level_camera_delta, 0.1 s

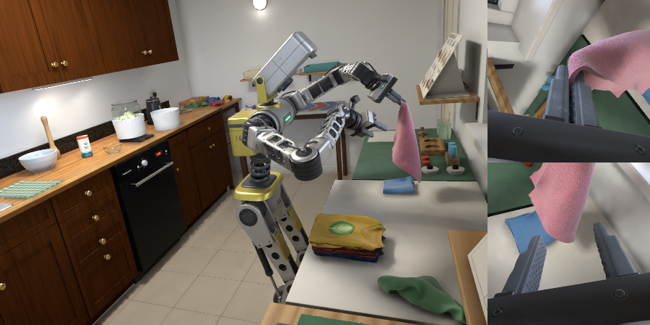R 452 385 1345, 77 49 41, 63 -47 -63, 50. L 582 309 1444, 74 67 -7, -67 74 -7, 3. Base. Camera 1501, -4 31 95, 99 14 0

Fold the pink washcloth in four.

R500500500 L500500500500500500497
